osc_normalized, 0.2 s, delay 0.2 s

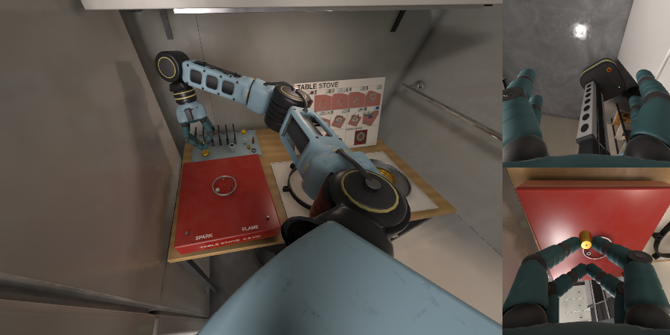R 501 -290 1039, -28 6 -96, -60 -79 13, 9, tips 19 -13 131, 19 13 131, -19 6 128, -19 -5 128. L 156 460 1133, -5 7 -100, 83 -55 -8, 112, tips 19 66 131, 19 -66 131, -19 -66 131, -19 66 131. Base. Head -50 47. Camera 103 -60 1395, 44 -52 -74, -76 -64 0

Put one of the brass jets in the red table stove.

[-0.125, 0.010, -0.074, 0.000, 0.001, 0.458, 1.00, 0.000, 0.000, 0.000, 0.000, 0.000, 0.000, 0.000, 0.000, 0.000, 0.000, 0.011, 0.001, 0.000, 0.000, 0.000, 0.000, 0.000, 0.000, -1.00, 0.000, 0.000, 0.000, 0.000, 0.000, 0.000, 0.000, 0.000, 0.000, 0.000, 0.000, 0.000, 0.000, 0.000, 0.000, 0.000, 0.000]
